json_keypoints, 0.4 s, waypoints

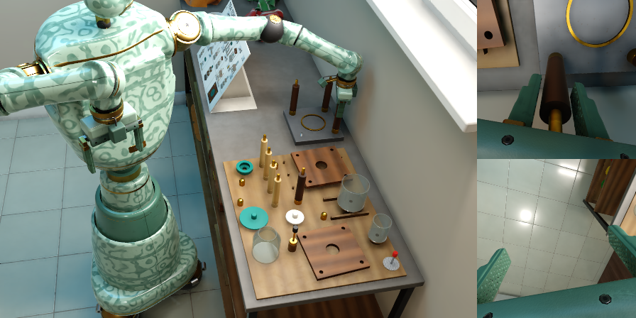R 430 -180 489, 1 0 -100, 0 100 0, 110. L 333 722 131, 0 0 -100, -74 68 0, 34. Base. Camera 1249 -489 1314, -55 45 -70, 61 79 3
{"right": {"points": [429.5, -180.1, 609.1, 430.1, -245.5, 489.3, 430.0, -115.5, 488.9]}, "left": {"points": [333.3, 721.6, 250.6, 313.2, 740.5, 130.7, 353.1, 703.8, 130.5]}, "base": [0.0, 0.0, 0.000]}

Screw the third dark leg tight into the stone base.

{"right": {"points": [429.5, -180.0, 609.1, 430.2, -245.4, 489.3, 430.1, -115.4, 488.9]}, "left": {"points": [333.7, 721.2, 250.5, 306.6, 719.6, 130.5, 360.6, 724.7, 130.5]}, "base": [-0.1, 0.1, 0.000]}
